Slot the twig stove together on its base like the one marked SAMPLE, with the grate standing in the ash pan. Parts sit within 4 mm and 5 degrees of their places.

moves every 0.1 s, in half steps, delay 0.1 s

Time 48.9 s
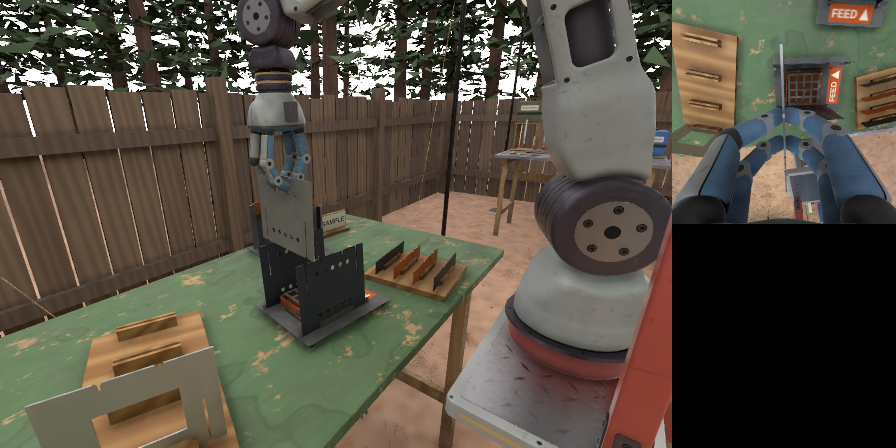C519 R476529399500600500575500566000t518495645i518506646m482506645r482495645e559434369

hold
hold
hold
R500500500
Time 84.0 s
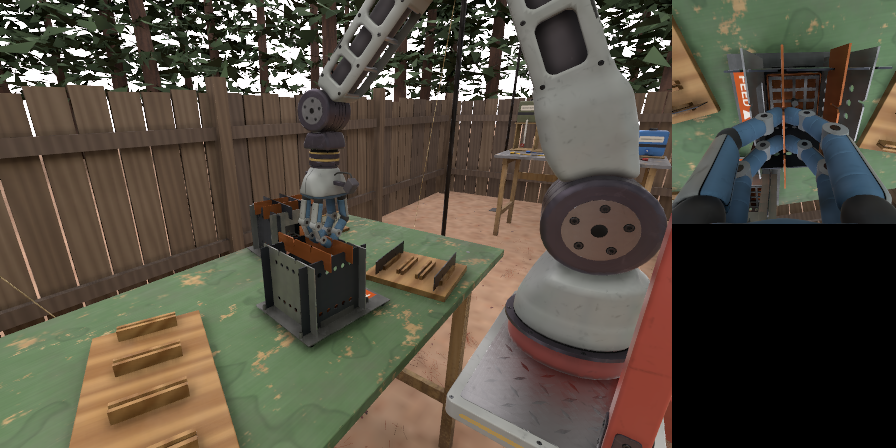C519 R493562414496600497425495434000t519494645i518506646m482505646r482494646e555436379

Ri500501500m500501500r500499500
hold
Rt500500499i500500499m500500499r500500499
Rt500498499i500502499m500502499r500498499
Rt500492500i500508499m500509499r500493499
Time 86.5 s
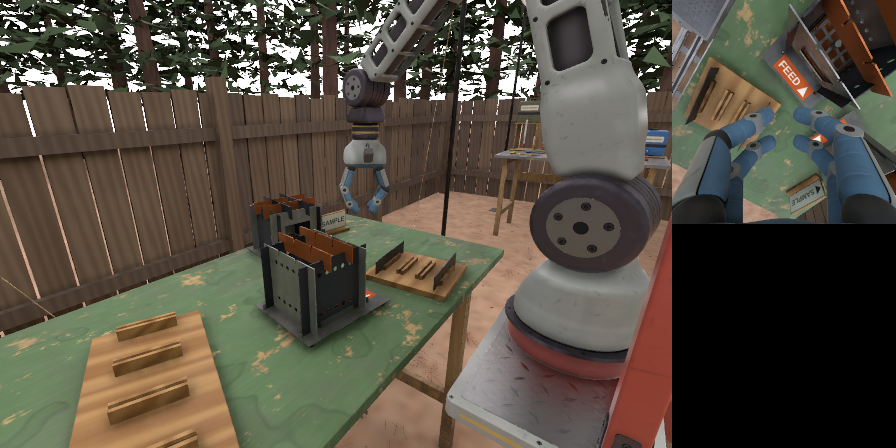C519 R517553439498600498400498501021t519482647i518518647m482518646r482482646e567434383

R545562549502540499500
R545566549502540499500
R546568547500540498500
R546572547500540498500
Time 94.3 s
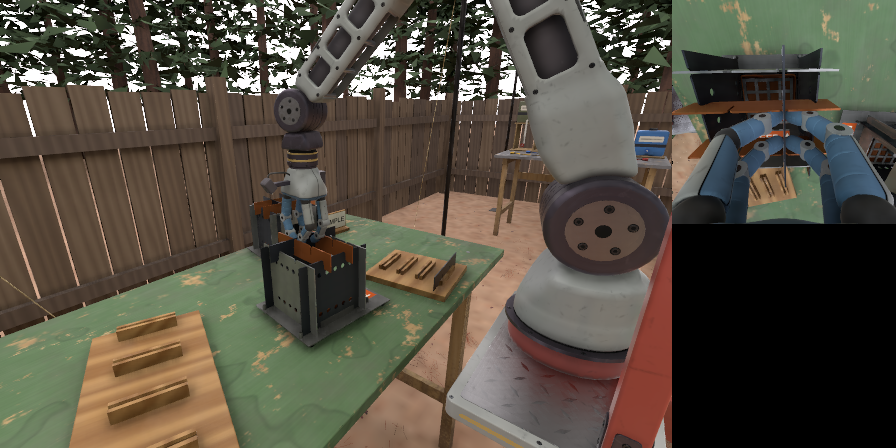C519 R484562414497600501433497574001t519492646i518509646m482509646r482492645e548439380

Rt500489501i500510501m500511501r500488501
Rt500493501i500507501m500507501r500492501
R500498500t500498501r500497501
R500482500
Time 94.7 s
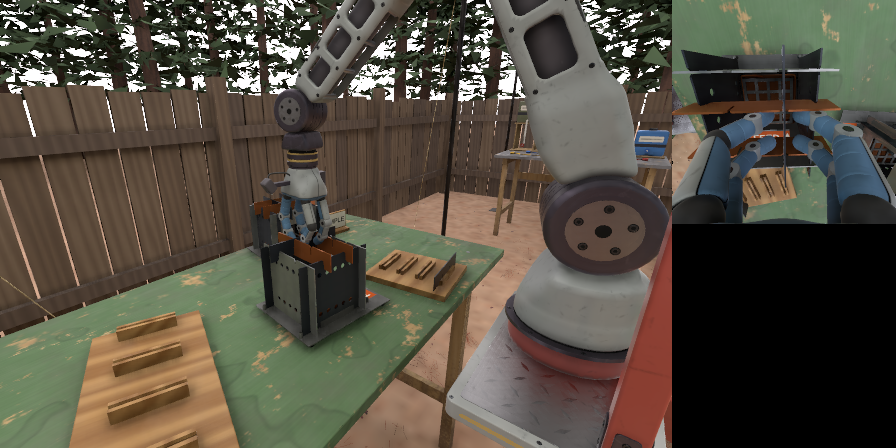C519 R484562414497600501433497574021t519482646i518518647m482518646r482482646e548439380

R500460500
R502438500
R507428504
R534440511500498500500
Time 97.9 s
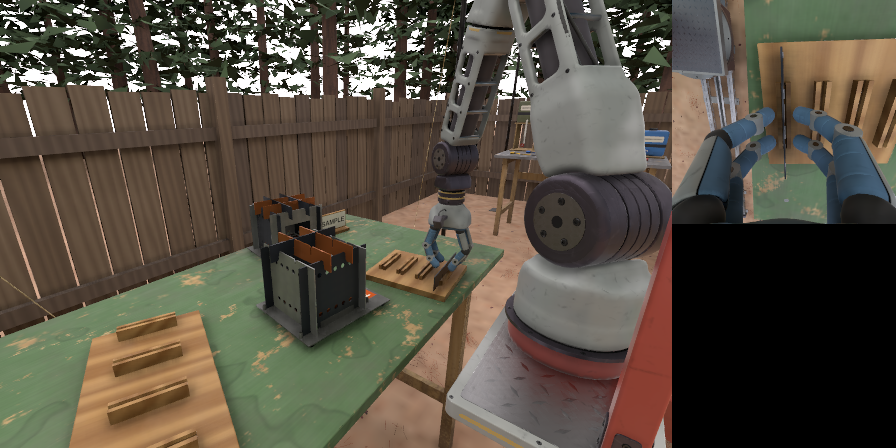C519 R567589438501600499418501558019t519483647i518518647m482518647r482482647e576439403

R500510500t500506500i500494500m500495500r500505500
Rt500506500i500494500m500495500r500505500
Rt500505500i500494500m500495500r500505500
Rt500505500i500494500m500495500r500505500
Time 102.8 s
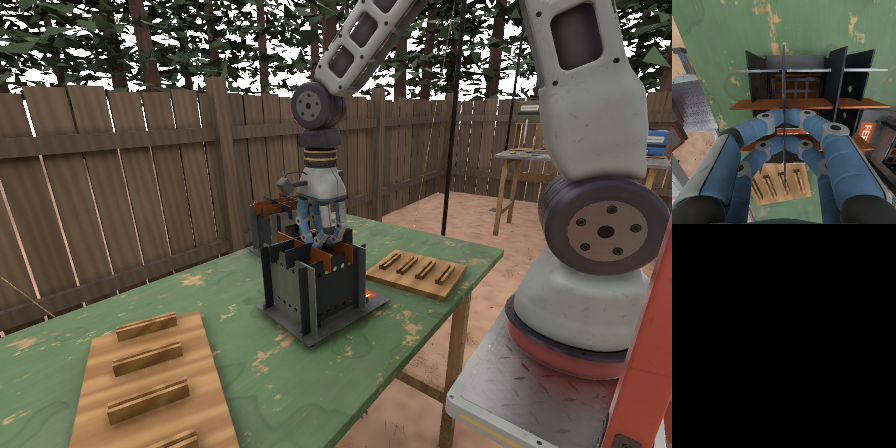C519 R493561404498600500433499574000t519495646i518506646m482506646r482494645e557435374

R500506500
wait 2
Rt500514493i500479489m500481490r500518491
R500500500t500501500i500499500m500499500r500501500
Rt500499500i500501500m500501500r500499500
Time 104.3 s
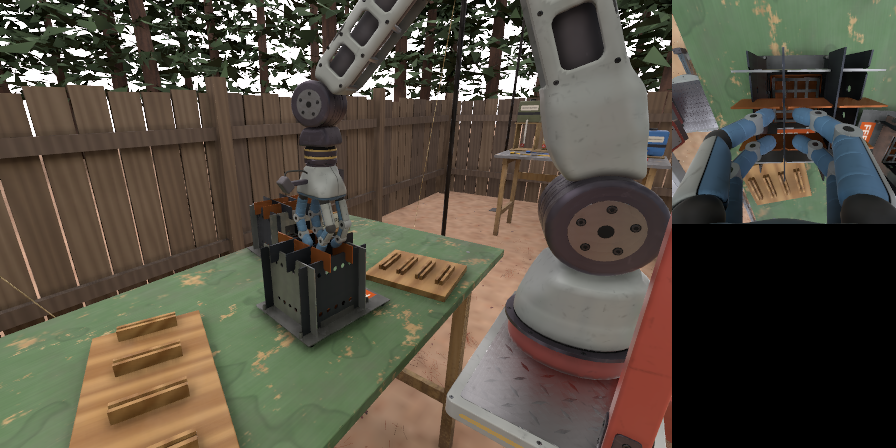C519 R493558404498600500433498574020t519482647i518518647m482518646r482482646e557434374

R517402492t500495500i500505500m500506500r500495500
R537396485t500491500i500509500m500509500r500491500
R556406475t500489500i500511500m500511500r500489500
R568418468t500489500i500511500m500511500r500489500
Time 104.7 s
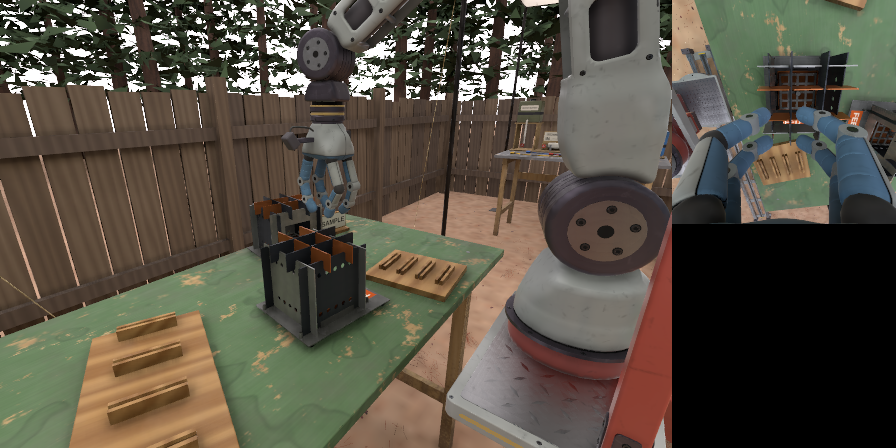C519 R498539402497600500433498574031t519476647i518523647m482524646r482477647e571431367

R566438467i500508500
R554458475
R533476486500502498500
R514490493
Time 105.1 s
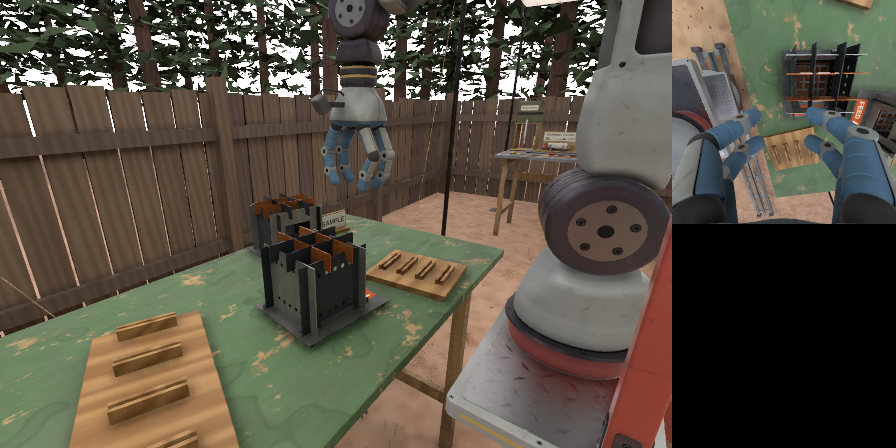C519 R510528396497600500433498574050t519467647i518532647m482533646r482468647e589429359

hold
hold
R500500500
hold
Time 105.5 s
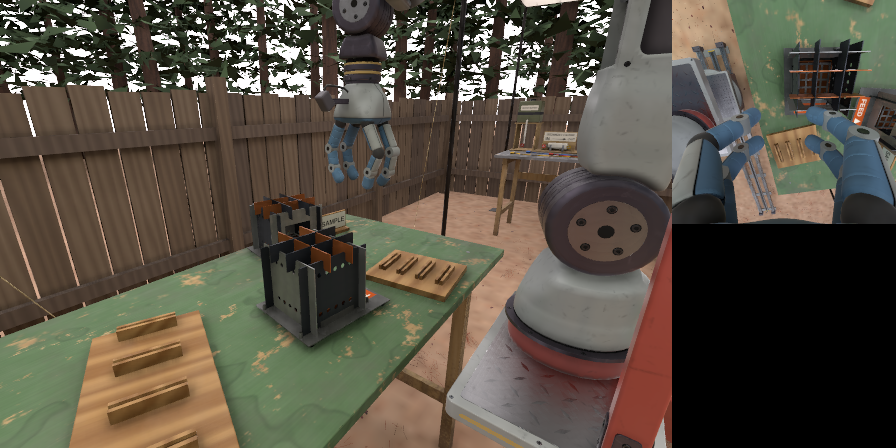C519 R511527395498600500433498574050t519467647i518533647m482533646r482467647e591429358

hold
hold
hold
hold
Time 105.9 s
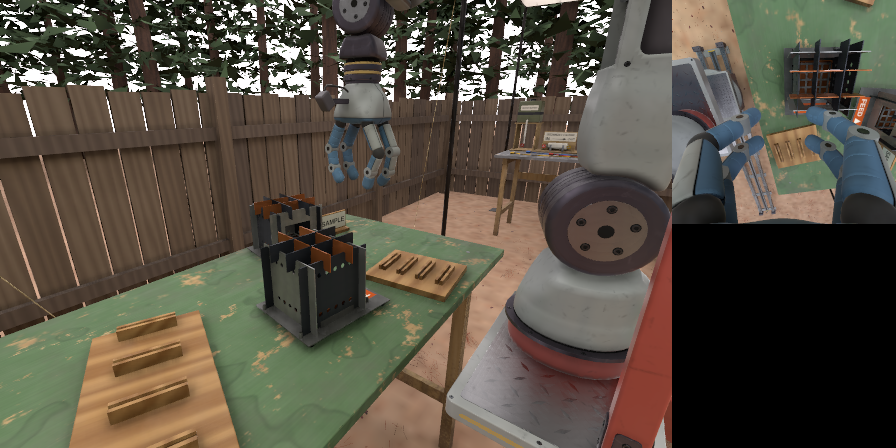C519 R511527395498600500433498574050t519467647i518533647m482533646r482467647e591429358

hold
hold
hold
hold
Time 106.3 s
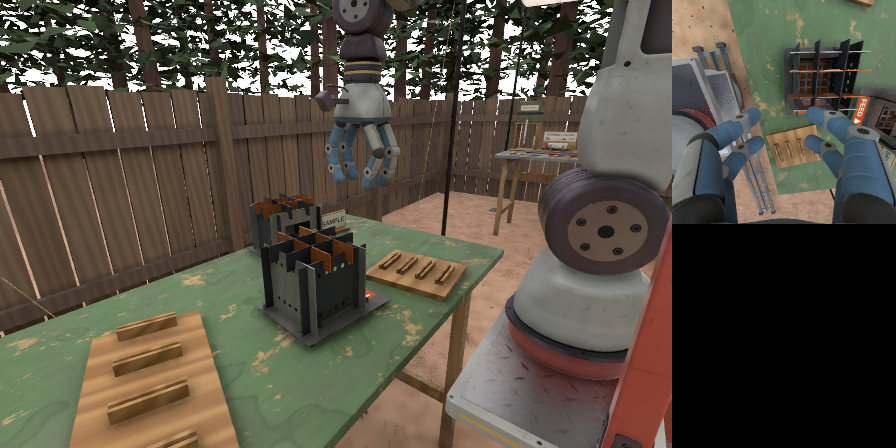C519 R511527395498600500433498574050t519467647i518533647m482533646r482467647e591429358

done
